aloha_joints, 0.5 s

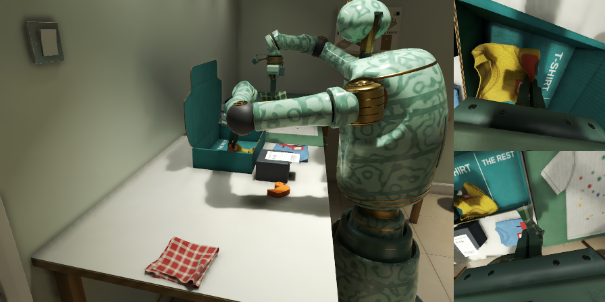R joints 130 41 -97 109 150 -115 95, 472 -172 1015, 0 -1 -100, 18 -98 1, 3. L joints 95 24 -84 100 -149 113 138, 552 82 850, 22 4 -97, 96 19 23, 4. Torso joints 210. Base. Camera 91 1106 1266, 40 -84 -37, -91 -42 0
[1.651, 0.422, -1.468, 1.739, -2.592, 1.968, 2.414, 0.04, 2.275, 0.720, -1.693, 1.909, 2.614, -2.004, 1.666, 0.02, 0.210, 0.000, 0.000, 0.000]

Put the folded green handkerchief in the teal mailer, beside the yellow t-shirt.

[1.642, 0.425, -1.474, 1.745, -2.604, 1.960, 2.422, 0.00, 2.276, 0.720, -1.693, 1.909, 2.614, -2.004, 1.666, 0.03, 0.210, 0.000, 0.000, 0.000]
